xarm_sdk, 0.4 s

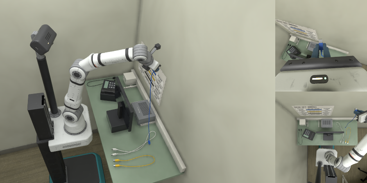R 553 -121 675, 59 30 -75, 45 -89 0, 13. Base. Camera 97 -1031 1458, 27 66 -70, 96 -28 10
arm.set_servo_cartesian([553.0, -120.8, 674.7, -179.8, -41.8, 26.4])
arm.set_gripper_position(98)
base.move(0.0, 0.0, 0.0)

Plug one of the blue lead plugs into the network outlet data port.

arm.set_servo_cartesian([537.9, -37.6, 627.8, -179.9, -37.9, 24.0])
arm.set_gripper_position(44)
base.move(-0.2, 0.0, 0.0)
